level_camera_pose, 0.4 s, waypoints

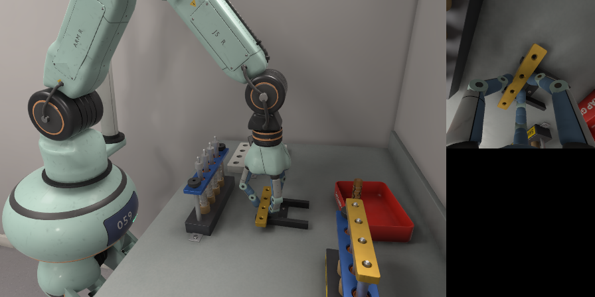R 72 378 525, 0 100 0, 96 0 -27, 26, tips 0 -23 147, 18 10 147, -16 11 147. Base. Camera 406, -3 41 91, 100 7 0
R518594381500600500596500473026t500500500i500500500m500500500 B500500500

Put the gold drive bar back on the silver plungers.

R501565387499600500596501472011t500511495i496493497m504493498
